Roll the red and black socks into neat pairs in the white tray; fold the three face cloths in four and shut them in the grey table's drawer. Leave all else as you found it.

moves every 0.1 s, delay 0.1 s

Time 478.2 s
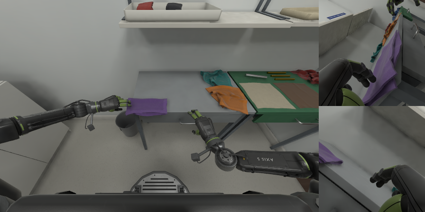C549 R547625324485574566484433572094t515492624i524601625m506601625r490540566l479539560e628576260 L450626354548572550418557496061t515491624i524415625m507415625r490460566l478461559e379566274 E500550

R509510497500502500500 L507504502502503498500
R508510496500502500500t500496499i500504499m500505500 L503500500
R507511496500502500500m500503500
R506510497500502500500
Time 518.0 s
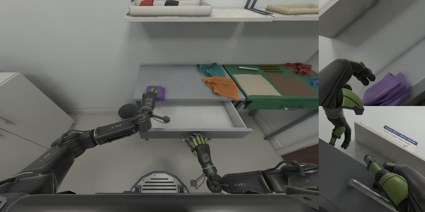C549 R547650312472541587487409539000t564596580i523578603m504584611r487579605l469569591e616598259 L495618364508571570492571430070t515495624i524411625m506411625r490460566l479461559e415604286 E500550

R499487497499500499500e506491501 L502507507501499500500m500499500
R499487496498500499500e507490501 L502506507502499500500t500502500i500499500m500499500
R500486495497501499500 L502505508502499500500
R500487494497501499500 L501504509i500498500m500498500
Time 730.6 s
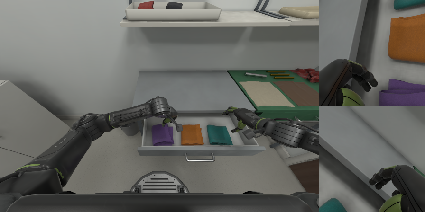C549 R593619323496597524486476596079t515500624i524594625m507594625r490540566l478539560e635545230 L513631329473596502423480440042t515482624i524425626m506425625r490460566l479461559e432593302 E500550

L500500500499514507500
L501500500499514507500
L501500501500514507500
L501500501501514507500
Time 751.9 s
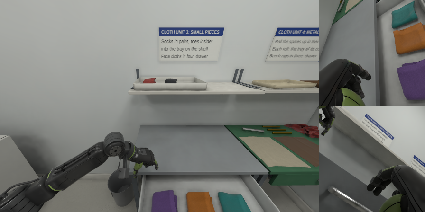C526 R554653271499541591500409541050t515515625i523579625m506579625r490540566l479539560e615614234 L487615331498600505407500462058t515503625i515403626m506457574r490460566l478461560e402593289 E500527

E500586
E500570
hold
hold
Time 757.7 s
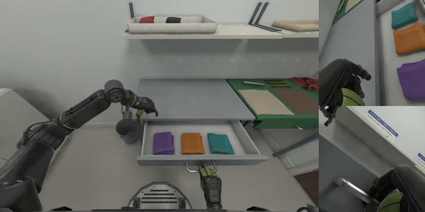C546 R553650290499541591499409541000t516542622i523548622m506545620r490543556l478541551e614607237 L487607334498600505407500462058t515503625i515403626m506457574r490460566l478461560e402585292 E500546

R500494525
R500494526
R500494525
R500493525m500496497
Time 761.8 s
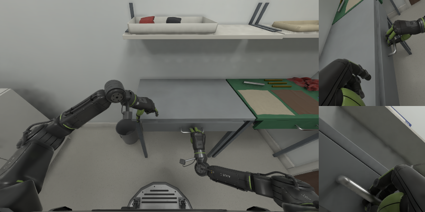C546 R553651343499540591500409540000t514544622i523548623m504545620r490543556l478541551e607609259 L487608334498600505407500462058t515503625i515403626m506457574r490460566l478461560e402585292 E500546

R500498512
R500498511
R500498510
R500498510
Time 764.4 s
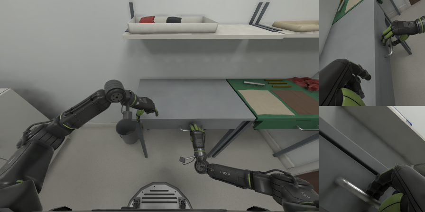C546 R553650343499541591500409541022t515529624i523565625m507567625r490540566l478539559e607608259 L487608334498600505407500462058t515503625i515403626m506457574r490460566l478461560e402585292 E500546

R500499499t500495500i501514500m500510500
R500498499i501512500m500508500
Rt500494500i501512500m500508500
R501498500
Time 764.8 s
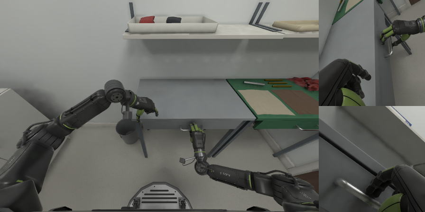C546 R553650342499541591500409541037t515524624i523576625m507577625r490540566l478539559e607608259 L487608334498600505407500462058t515503625i515403626m506457574r490460566l478461560e402585292 E500546

R501498499t500494500i501511500m500506500
hold
R500498500t500494500i500510500m500503500
Rm500500501
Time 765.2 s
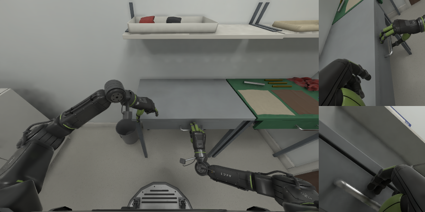C546 R553649342499540591500409540050t515517624i524582625m507583625r490540566l478539559e608608259 L487608334498600505407500462058t515503625i515403626m506457574r490460566l478461560e402585292 E500546

Ri500507500m500498500
R500498501i501505501m500497500
Rm500497500
Ri501504501
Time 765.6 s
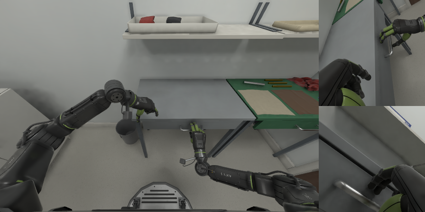C546 R553649341499540591500409540052t515514624i523583625m507580625r490540566l478539559e608608259 L487608334498600505407500462058t515503625i515403626m506457574r490460566l478461560e402585292 E500546

Ri501503501
R500499500t500498500i501505500m500502500 Lt500501500i500499500
R500499493 L499499499
R500498486t500496500i501507500m500504500 Lt500501500
R500498481i500501500 L499499498500499500500
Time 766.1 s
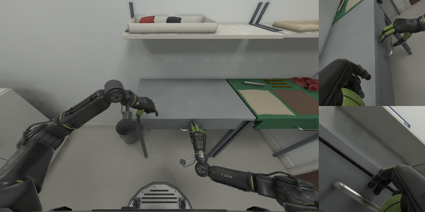C546 R553649338499541591500409541057t515512624i524587626m507582625r490540566l478539559e609608257 L487608333498600505407500462059t515504625i515402626m506457574r490460566l478461560e402585291 E500546

R500497482t500495500m500504500 L499499497t500501500i500499500
R501497483i499498500 L499499497t500501500
R500496483t500495500i499501500m500505500 L499499497t500502500i500498500
R500496485e505496497 L499499497i500499500
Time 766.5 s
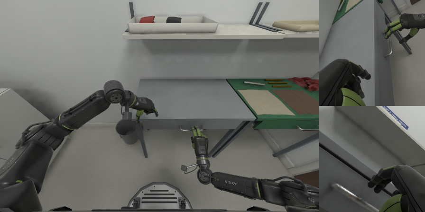C546 R553647330499541591500409541065t515507624i523587626m507587625r490540566l478539559e611607253 L486608332498600505408500462062t515506625i515400625m506457574r490460566l478461560e401585291 E500546

R501496486t500496500i500503500m500505500 L498499497t500502500i500499500
R502495487499500500500t500497500m500503500 L498499498500499500500
R502495487t500496500i500504500m500504500 L499499497t500502500i500498500
R502495488 L499499497
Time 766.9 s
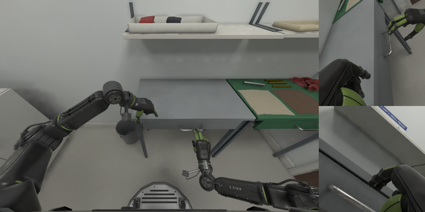C546 R554646325499542591500409542072t515503624i524590626m507591625r490540566l478539559e614605252 L486608332498600505408500461065t515508624i515399625m506457574r490460566l478461560e401585290 E500546

R502495488500500500500t500495500i500505500m500504500 L498499497t500501500
R502495487499500500500 L498499497t500501500
R502495488t500495500i500504500m500505500 L499499497500499500500t500502500i500497499
R503495488499500500500 L499499497
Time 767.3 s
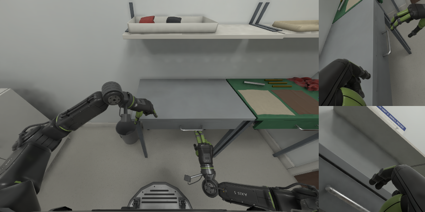C546 R555644320499543590500410543082t515498624i524595626m507595625r490540566l478539559e616603249 L485607331498600505408500460066t515509624i515400625m506457574r490460566l478461560e400585290 E500546

R503495488499500500500t500496500i500504500m500505500 L498499497t500502500i500496499
R503495489499500500500 L498499497
R502495489499500500500t500496500i500504500m500504500 Li500497499
R502495489499500500500 L499500498500499500500
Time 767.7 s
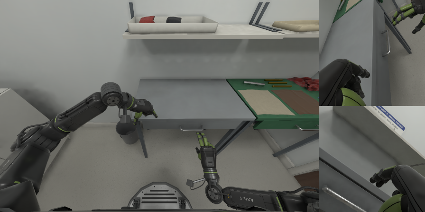C546 R556642315499545589500411545093t515493624i524601626m507601625r490540566l478539559e618601247 L485607330498600505408500460069t515510623i515396624m506457574r490460566l478461560e399585289 E500546

R503495488499500499500t500496499i500504499m500504500 L498500497t500502500i500498500
R502494488499500500500
R502494489499500500500t501496499i500504499m500504500 L499499498
R503495489499500500500 L499499498
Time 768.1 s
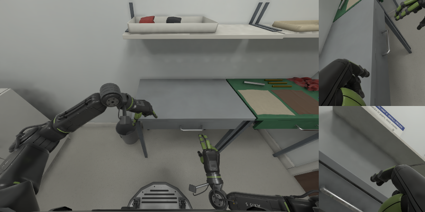C546 R557640311499546589500411546096t515490623i524603625m507604626r490540566l478539559e620598244 L484608329497600505409500459071t515512623i515396624m506457574r490460566l478461560e399585289 E500546

R503496489499500500500
R501497493
L500499499
hold
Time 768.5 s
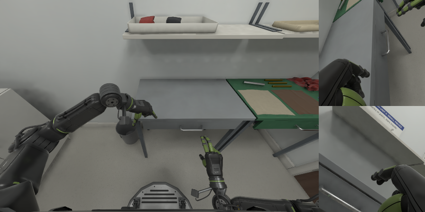C546 R558639308499547588500412547096t516488623i524606624m507606626r490540566l478539559e621597243 L484607329497600505409500459071t515512623i515396624m506457574r490460566l478461560e398585289 E500546

hold
hold
hold
hold
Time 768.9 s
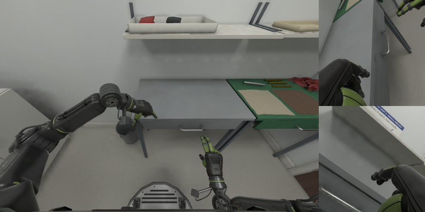C546 R558639308499547588500412547096t516488623i524606624m507606626r490540566l478539559e621597243 L484607329497600505409500459071t515512623i515396624m506457574r490460566l478461560e399585289 E500546

hold
hold
hold
hold
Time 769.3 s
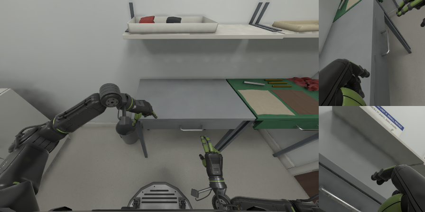C546 R558639308499547588500412547096t516488623i524606624m507606626r490540566l478539559e621597243 L484607329497600505409500459071t515512623i515396624m506457574r490460566l478461560e399585289 E500546

done
